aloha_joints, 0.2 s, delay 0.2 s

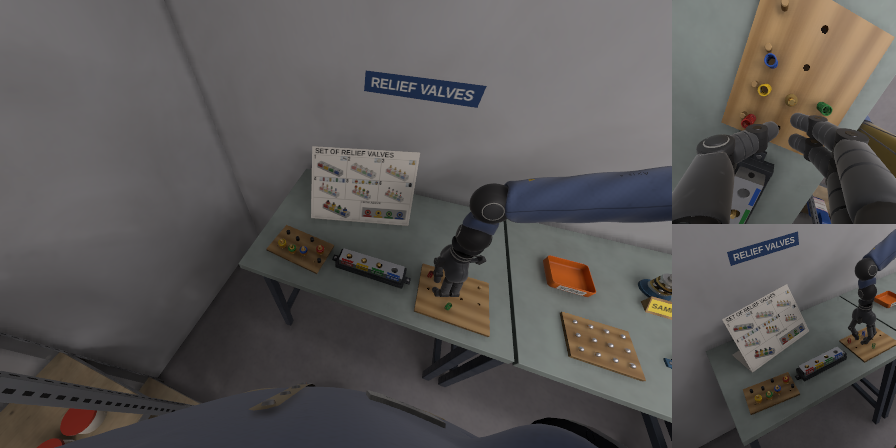R joints 94 51 -124 126 -63 -16 -27, 541 -289 69, 1 0 -100, -99 -12 -1, 14, tips 0 -19 176, 15 17 178, -15 17 178. Torso joints 861. Base. Camera 132 1 822, 64 8 -77, 12 -99 -1
[1.642, 0.899, -2.163, 2.205, -1.098, -0.284, -0.468, 0.09, 0.000, -0.019, 0.176, 0.015, 0.017, 0.178, -0.015, 0.017, 0.178, 0.861, 0.000, 0.000, 0.000]

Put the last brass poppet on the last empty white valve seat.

[1.647, 0.948, -2.174, 2.211, -1.101, -0.293, -0.521, 0.09, 0.000, -0.019, 0.176, 0.015, 0.017, 0.178, -0.015, 0.017, 0.178, 0.863, 0.000, 0.000, 0.000]
